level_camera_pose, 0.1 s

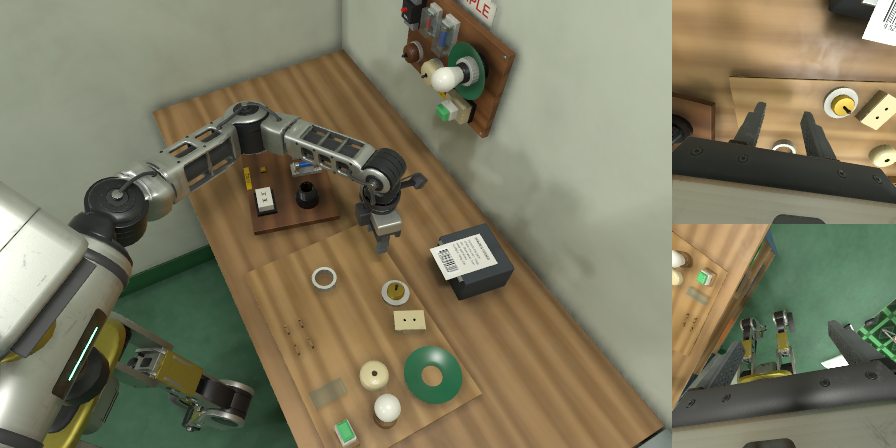R -153 602 -12, 0 100 0, -22 0 -98, 110. L 75 848 556, 0 100 0, 28 0 -96, 47. Base. Camera 933, -1 82 57, 100 1 0
R462650247500600500478500402110 L519712389500600500528500404047 B500500500

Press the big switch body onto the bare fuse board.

L524712377500600499529499404047
